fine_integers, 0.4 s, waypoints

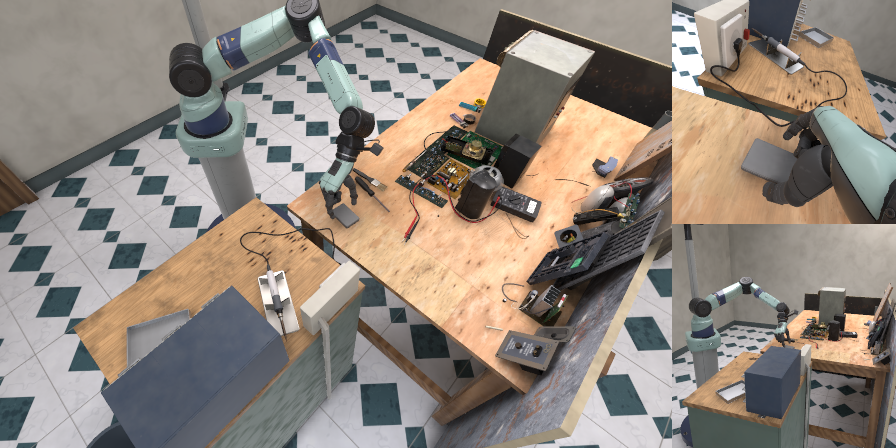R 410 446 34, 27 20 -94, 60 -80 0, 42, tips 15 8 124, 15 86 126, 7 44 74, -10 40 66, -22 39 59. Camera 1048 401 827, -59 2 -81, 4 100 0
41015,44621,3427,-28377,-9482,-4978,4234,1498,758,12433,1497,8605,12554,659,4379,7440,-985,3976,6615,-2158,3883,5941

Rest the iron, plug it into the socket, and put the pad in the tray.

41588,45058,1628,-28353,-9482,-4992,4258,1513,730,12432,1501,8625,12554,658,4371,7440,-993,4063,6554,-2137,3880,5949
